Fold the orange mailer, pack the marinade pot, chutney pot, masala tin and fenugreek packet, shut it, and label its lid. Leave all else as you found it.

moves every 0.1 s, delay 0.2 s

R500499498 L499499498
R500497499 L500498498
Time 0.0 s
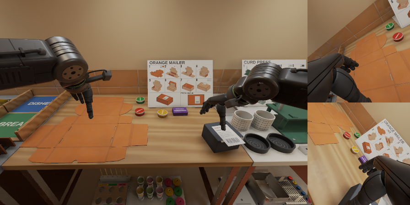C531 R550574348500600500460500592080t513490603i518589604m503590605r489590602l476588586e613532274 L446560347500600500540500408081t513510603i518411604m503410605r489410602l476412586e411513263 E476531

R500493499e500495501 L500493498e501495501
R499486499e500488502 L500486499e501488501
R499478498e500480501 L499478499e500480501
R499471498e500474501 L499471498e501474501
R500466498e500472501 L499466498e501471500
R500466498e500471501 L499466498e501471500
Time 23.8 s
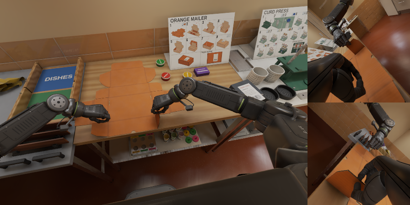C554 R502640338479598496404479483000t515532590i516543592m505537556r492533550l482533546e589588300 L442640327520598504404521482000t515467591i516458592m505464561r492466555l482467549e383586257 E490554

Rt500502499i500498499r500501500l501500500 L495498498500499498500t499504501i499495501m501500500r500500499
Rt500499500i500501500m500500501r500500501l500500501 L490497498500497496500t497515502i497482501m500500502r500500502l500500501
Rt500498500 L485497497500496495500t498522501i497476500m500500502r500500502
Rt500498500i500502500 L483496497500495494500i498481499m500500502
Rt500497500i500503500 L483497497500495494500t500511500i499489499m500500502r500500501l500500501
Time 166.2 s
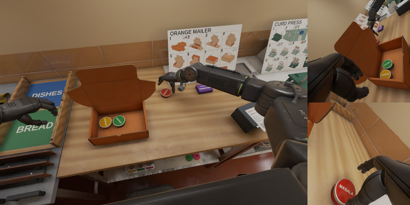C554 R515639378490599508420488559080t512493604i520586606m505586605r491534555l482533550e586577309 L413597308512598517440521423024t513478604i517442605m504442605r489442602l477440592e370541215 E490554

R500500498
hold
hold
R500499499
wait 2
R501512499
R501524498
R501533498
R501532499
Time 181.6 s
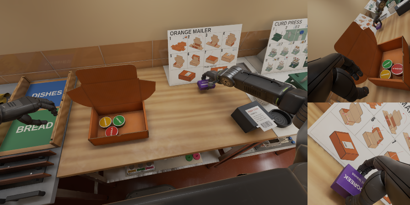C554 R572637387498599513480487597049t513508605i520570605m505570605r492534550l482533545e606571294 L413597308512598517440521423024t513478604i517442605m504442605r489442602l477440592e370541215 E490554

Rr500501498l500501499
hold
hold
hold
R484497484500495500500r499501499l500501499
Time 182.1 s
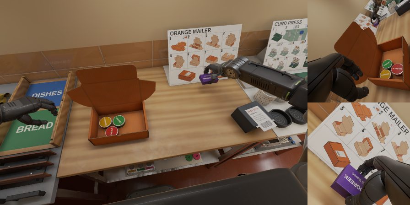C554 R571630387498599512480488597049t513508605i520570605m505570605r492534548l482534544e607568293 L413597308512598517440521423024t513478604i517442605m504442605r489442602l477440592e370541215 E490554

R467496469500490500500
R452495456500485500500
R445494450500483500500
R443494448500482501500
R442494448500482501500
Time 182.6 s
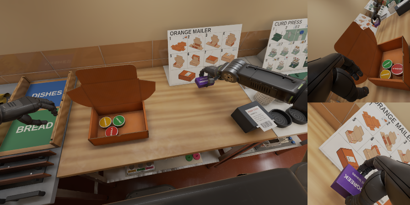C554 R560629377497599512469487594049t513508605i520570605m505570605r491535547l482535543e610568290 L413597308512598517440521423024t513478604i517442605m504442605r489442602l477440592e370541215 E490554

R442495448499482501500
R442495448499482500500e499501501
R443496450499481500500
R444496452499481500500
R445496455499480501500
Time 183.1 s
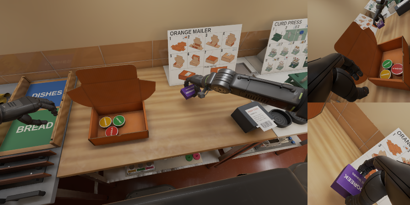C554 R538627359494599511448487584049t513508605i520570605m505570605r491535547l482535543e611568289 L413597308512598517440521423024t513478604i517442605m504442605r489442602l477440592e370541215 E490554

R447496458499479501500
R448496462500479501500
R450496466500478501500
R451497469500478500500t500523496r500501500l500501500
R452498473500477500500e478505523
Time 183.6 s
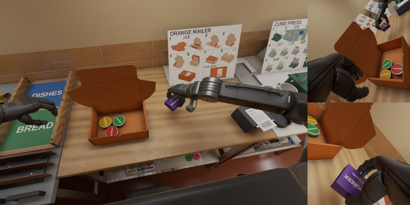C554 R518626343491599509427487568049t513508605i520570605m505570605r491535547l482535543e606572293 L413597308512598517440521423024t513478604i517442605m504442605r489442602l477440592e370541215 E490554

R454498476500476500500
R455498480500475501500
R457498484500474501500
R458499487500474501500
R459499489500474500500
